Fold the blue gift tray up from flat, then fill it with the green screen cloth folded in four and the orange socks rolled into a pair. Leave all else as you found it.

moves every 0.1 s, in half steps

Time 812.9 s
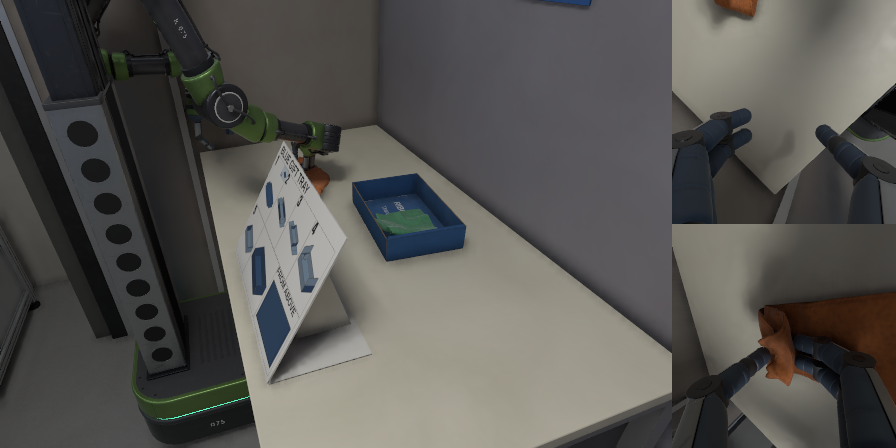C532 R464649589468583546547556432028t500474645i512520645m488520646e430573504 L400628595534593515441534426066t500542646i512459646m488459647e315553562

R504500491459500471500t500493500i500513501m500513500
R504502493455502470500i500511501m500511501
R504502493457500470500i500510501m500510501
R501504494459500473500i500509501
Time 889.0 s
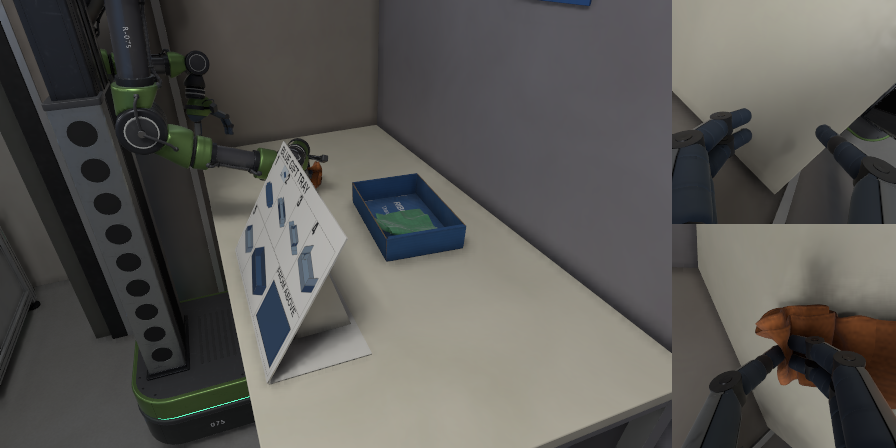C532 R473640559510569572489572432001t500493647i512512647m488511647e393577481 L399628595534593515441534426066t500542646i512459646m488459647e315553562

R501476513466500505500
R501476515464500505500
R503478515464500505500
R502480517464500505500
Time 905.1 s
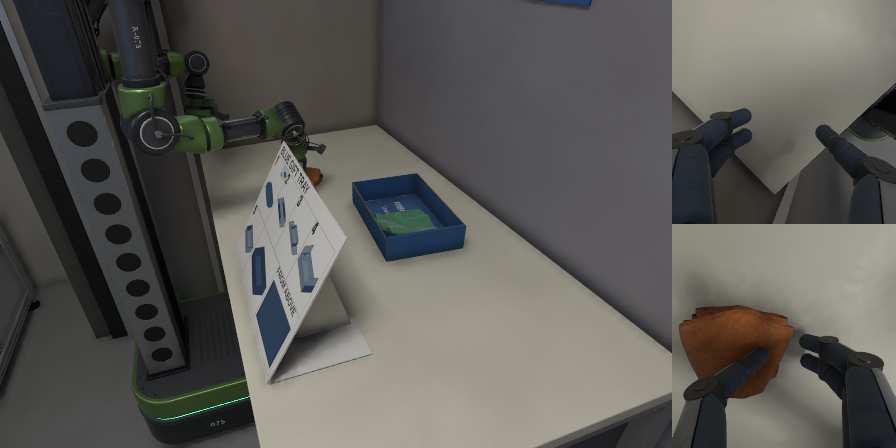C532 R468648551501600506485506401032t500475645i512524647m488524647e398577479 L399628595534593515441534426066t500542646i512459646m488459647e315553562

R500486500t500480500i500517500m500517500
R500470502t500477500
R499456506t500484500
R502450519498500500500t500497500
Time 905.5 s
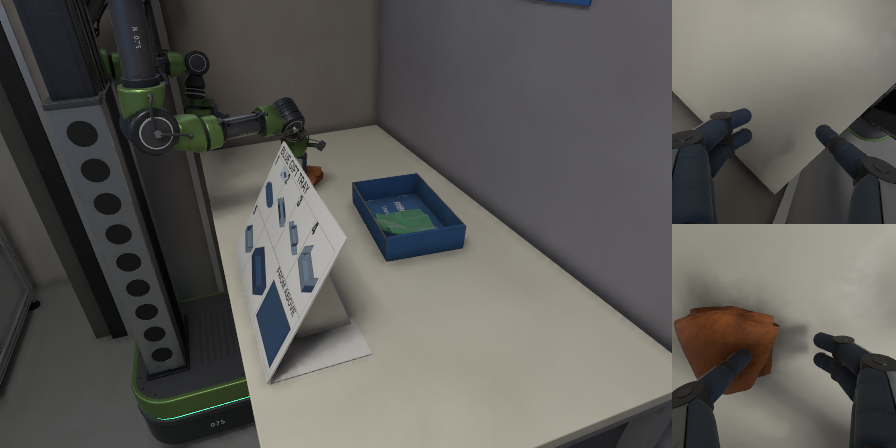C532 R468644551501600506485506401068t500454646i512539647m488539647e397577479 L399628595534593515441534426066t500542646i512459646m488459647e315553562

R503450531494500501500t500503500
R507456544489500502500t500505500
R507462553487500503500t500503500
R508466559485500503500
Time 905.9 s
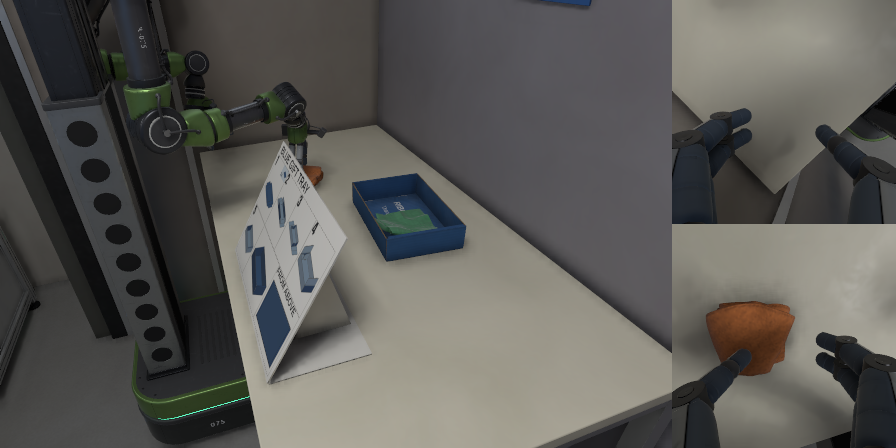C532 R469638555500600502485502401067t500457646i512541647m488541647e402578481 L399628595534593515441534426066t500542646i512459646m488459647e315553562

R508468559485500503500
R506474548487500501500
R505482534
R502490519496500501500
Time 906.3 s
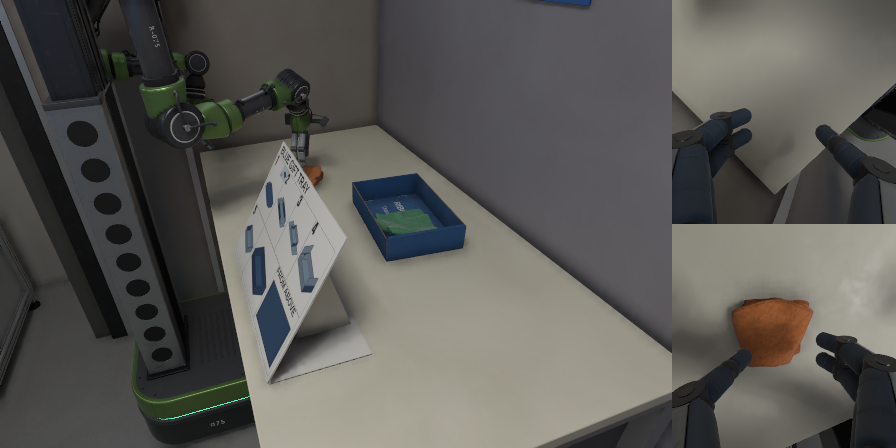C532 R470634564499600495485494401066t500458646i512541647m488541647e409578488 L399628595534593515441534426066t500542646i512459646m488459647e315553562

hold
hold
R500498500
hold
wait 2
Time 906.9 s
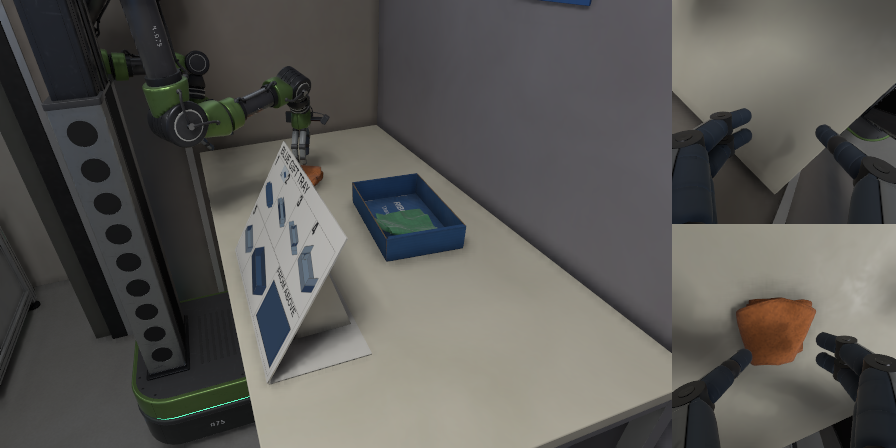C532 R470633565498600493485493401066t500458646i512541647m488541647e410578489 L399628595534593515441534426066t500542646i512459646m488459647e315553562

R499502504498500500500t500504500i500496500m500496500
R500506510496500499500i500497500m500497500
R499512522492500500500t500503500i500497500m500497500
R499518533489500502500t500505499i500496499m500496499
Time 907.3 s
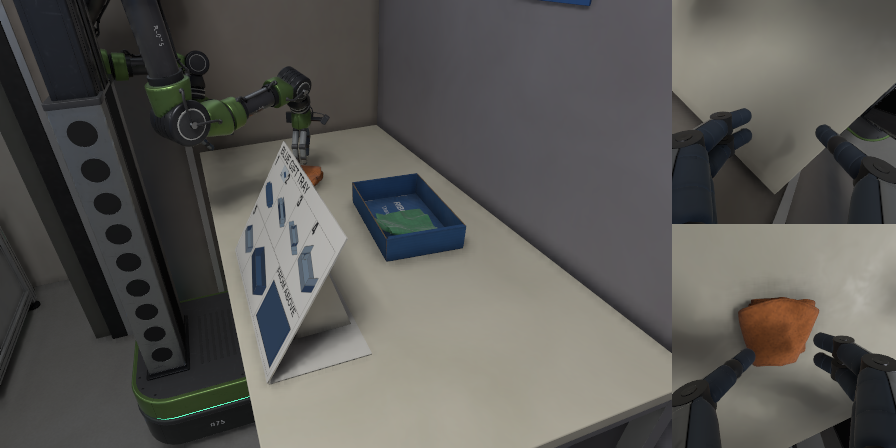C532 R471634567498600491485491402060t500461646i512538647m488538647e411577490 L399628595534593515441534426066t500542646i512459646m488459647e315553562

R500522539487500501500t500511498i500491499m500491499
R501524543485500503500t500501500i500499500m500499500
R499528541485500503500t500497501i500502501
R500530539485500503500t500494501
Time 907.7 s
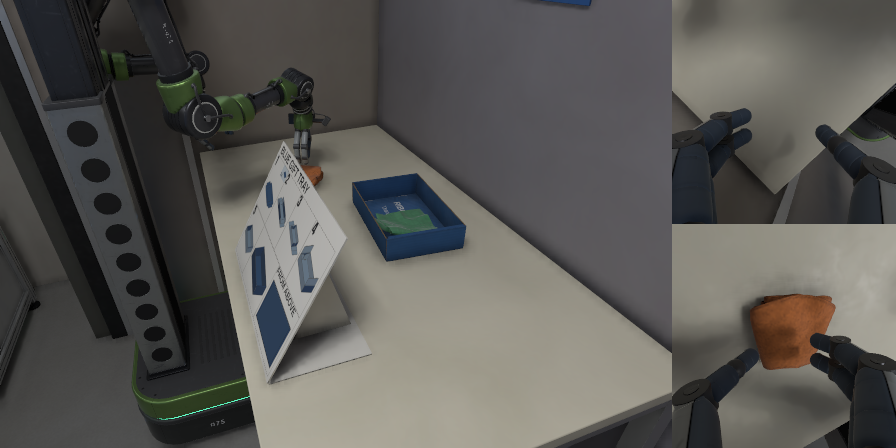C532 R471637573497599484485484402053t500465645i512535646m488535646e416576497 L399628595534593515441534426066t500542646i512459646m488459647e315553562

R500536529487500501500m500502500
R500540520
R498546510m500501500
R499546504496500499500
